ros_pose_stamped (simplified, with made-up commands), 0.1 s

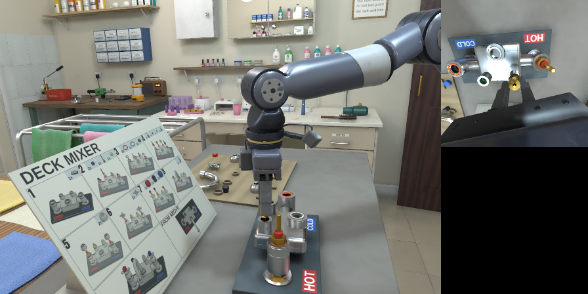R 595 350 125, 0 0 -100, -29 96 0, 25. Base. Camera 473 920 416, 33 -90 -28, -94 -33 -4
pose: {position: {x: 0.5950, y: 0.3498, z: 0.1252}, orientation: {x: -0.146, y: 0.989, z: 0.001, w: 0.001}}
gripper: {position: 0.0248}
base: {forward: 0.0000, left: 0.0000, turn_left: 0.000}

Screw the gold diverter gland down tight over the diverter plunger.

pose: {position: {x: 0.5945, y: 0.3495, z: 0.1162}, orientation: {x: -0.146, y: 0.989, z: 0.001, w: 0.001}}
gripper: {position: 0.0000}
base: {forward: 0.0000, left: 0.0002, turn_left: 0.000}
